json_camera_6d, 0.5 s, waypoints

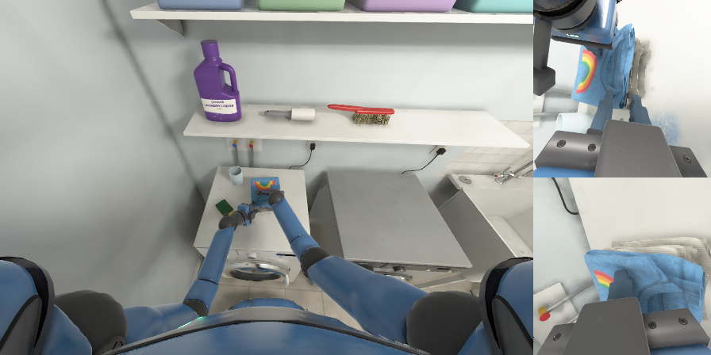R 43 76 1007, 0 -10 100, 0 100 10, 0. L -61 159 927, 44 -16 88, 0 98 18, 28. Base. Camera 912, 0 -63 -77
{"right": {"position": [0.043, 0.076, 1.007], "rotation": [1.000, 0.003, -0.001, -0.003, 0.995, 0.100], "gripper": 0.000}, "left": {"position": [-0.061, 0.159, 0.927], "rotation": [0.899, 0.084, -0.429, -0.005, 0.983, 0.182], "gripper": 0.028}, "base": [0.000, 0.000, 0.000]}

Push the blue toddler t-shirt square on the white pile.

{"right": {"position": [0.043, 0.077, 1.008], "rotation": [1.000, 0.003, -0.001, -0.003, 0.995, 0.096], "gripper": 0.000}, "left": {"position": [-0.071, 0.148, 0.914], "rotation": [0.853, 0.085, -0.515, 0.003, 0.986, 0.166], "gripper": 0.016}, "base": [0.000, 0.000, 0.000]}
